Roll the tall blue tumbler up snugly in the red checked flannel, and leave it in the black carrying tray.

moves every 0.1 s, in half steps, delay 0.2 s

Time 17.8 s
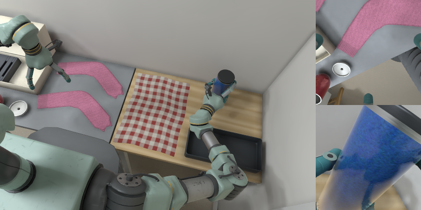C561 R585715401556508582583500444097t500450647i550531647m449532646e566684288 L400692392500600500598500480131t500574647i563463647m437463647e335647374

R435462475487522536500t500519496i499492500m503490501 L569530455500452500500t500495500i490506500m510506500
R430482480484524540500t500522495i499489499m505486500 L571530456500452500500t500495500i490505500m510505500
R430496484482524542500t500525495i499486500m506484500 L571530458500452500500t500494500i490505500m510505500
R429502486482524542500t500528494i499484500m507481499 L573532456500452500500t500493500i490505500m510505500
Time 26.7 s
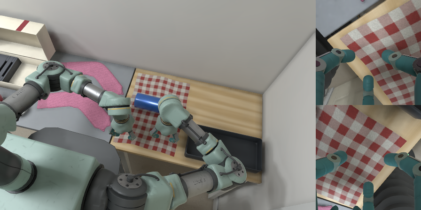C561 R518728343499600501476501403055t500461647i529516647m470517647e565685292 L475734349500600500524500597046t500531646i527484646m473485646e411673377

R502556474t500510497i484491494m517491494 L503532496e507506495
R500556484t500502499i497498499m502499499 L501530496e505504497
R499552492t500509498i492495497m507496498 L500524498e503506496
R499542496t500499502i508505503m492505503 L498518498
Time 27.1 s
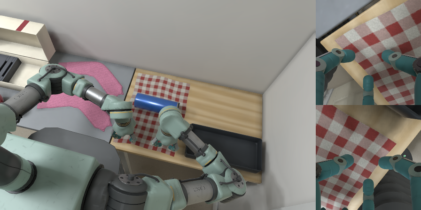C561 R519737338500600500476500403032t500470645i518511644m481511643e564690285 L476740349500600500524500597046t500531646i527484646m473485646e411675376

R496528497 L498510498
L498504500
Ri504502501
hold
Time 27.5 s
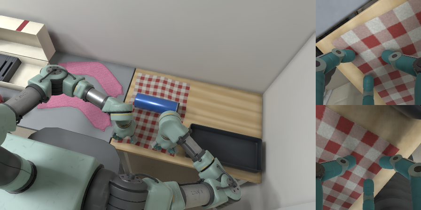C561 R519743338500600500476500403043t500470647i525515646m475515646e561694283 L476743349500600500524500597046t500531646i527484646m473485646e411676376

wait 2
R496500497 L494500497
R494502497 L492504497
R494504497 L492506497
R494506499 L494506497500502500500
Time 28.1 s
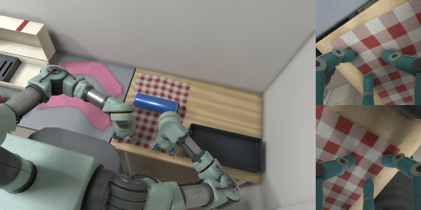C561 R519743338500600500476500403045t500470647i527515647m474516646e561694283 L476743349500600500524500597046t500531646i527484646m473485646e411676376

R496506499 L496506497
R496506499 L498506500
R498506498 L498506500
R498506498 L498506500
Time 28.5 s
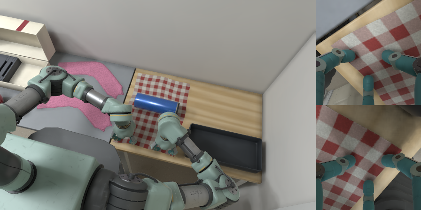C561 R518744338500600500475500403045t500470647i527515647m474516646e561695282 L475744349500600500525500597046t500531646i527484646m473485646e411677376

L498508500
Rm499500501
L498506500
Rt500499500 Li500500501
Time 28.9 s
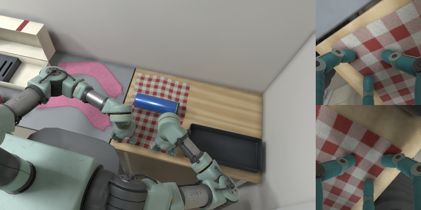C561 R518745337500600500476500403045t500469647i527515646m474515646e560695282 L475745349500600500525500597046t500531646i527484646m473485646e411677375

hold
Ri500501501 Lm499500501
hold
Ri501501501
Rt500504500i497499501m503498501 Lt500496501i497502501m502502501
R496504499t500505500 L498506498t500496500i496502500m503502500
Rt500505500i496498500m504498500 L500504498t500495500m504502500
R496504499t500505500i496498500m505497500 Lt500494500i496503500m504503500
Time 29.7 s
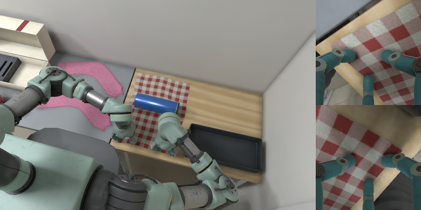C561 R518745337500600500476500403042t500472647i525515647m474515647e560695282 L475744349500600500525500597043t500529647i525485647m474485647e411677376

Rt500505500i496498500 Li496502500
Rt500505500i496498500m504497500 Lt500495500i496502500m504502500
R498502498t500505500i496498500m499500500 L498504498t500494500i496502500m504502500
R498502498t500505500i496498500m499500500 Lt500494499i496502500m505502500
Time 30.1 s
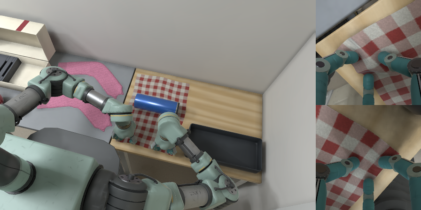C561 R518745338499600500476500403033t500478647i521512646m477514647e560695283 L476744349500600500525500597035t500524647i521488646m476487647e411677375

R496504499t500505500i496498500 Lt500494499i496502500m505503500
Rt500505500i497498500 Lt500494500i496502500m505503500
Rt500505500i497498500 L496504499t500495500i496502500m500500499
Rt500505500i497498500 L496504499t500495500i496502500m499499500
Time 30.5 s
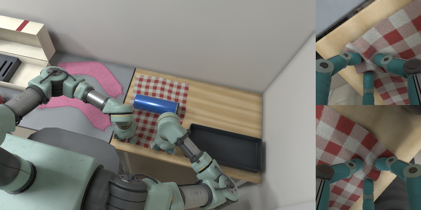C561 R518745338499600500475500403027t500483647i517510646m476514646e560695283 L476744348500600500525500597025t500517647i517490646m479488647e411677375

R496502497t500505499i497498500 Lt500495500i496503500
Rt500505499i497498500 L498504498t500495500i496503500
R496504497t500505500i497498500 Lt500495500i496503500
R496504497t500504500i497498500 Lt500495500i496503500
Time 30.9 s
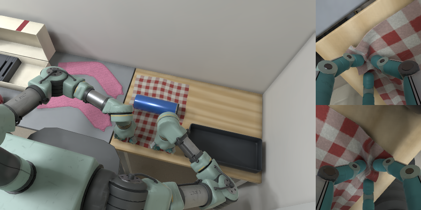C561 R518745338500600500475500403020t500488646i514508646m477514646e560696283 L476744349500600500525500597018t500512647i512493646m478488646e412677375

Rt500504500i497498500 Lt500495500i496502500
R494504497t500505500i497498500 L498504498t500495500i496502500
Ri497498500 Lt500499499i496503500
Rt500499500i497498501 Lt500498499i499501499m501501500
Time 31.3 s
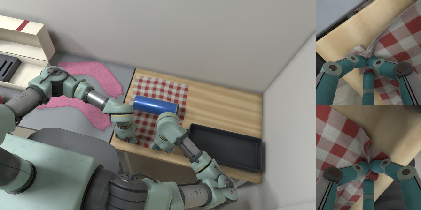C561 R517745338500600500475500403014t500493647i510506646m477514646e560696283 L476744349500600500525500597013t500507647i509494647m479488647e412677375

Rt500499499i496497500 Lt500492496i492505495m508505497
Rt500504498i497498498m503498499 L498506498t500486493i486508490m515508493
Rt500511495i491495494m510494496 Lt500484491i481511488m517510491
Rt500516492i485492490m516491493 Li482512488m512507494
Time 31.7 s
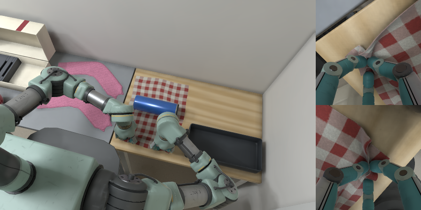C561 R517745338500600500476500403014t500492647i509505647m477513646e560696283 L476744349500600500525500597007t500506647i508494646m485491644e412677375

Rt500515492i483489489m515492493 Lm506503497
hold
R497502495t500514492
R496494497 L496496497
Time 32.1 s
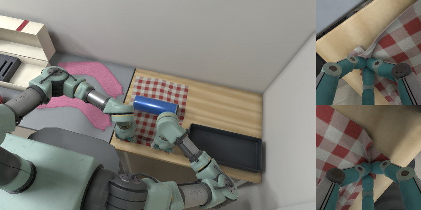C561 R517745338500600500475500403004t500495646i508507646m488506642e560696283 L476745349500600500525500597001t500505646i508493646m492495641e412677375

R496480497 L498480500
R498464500 L498464502
R498448502t500514492 L499448506
R498450502 L497450504t500485492m504503498
